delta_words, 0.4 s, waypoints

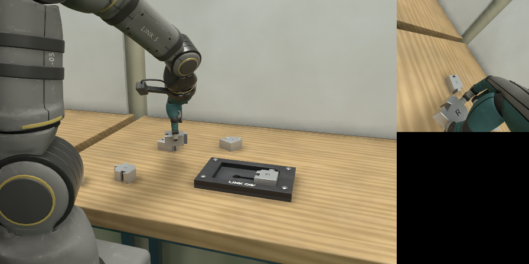R -53 259 787, 0 100 0, -6 0 100, 22, tips 13 15 105, 14 62 105, 5 38 53. Base. Camera 341, 0 31 95, 100 0 0

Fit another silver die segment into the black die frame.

R right 121 down 6 near 90 cw 17 close 15t501515497i501484496m500500500 B500500500
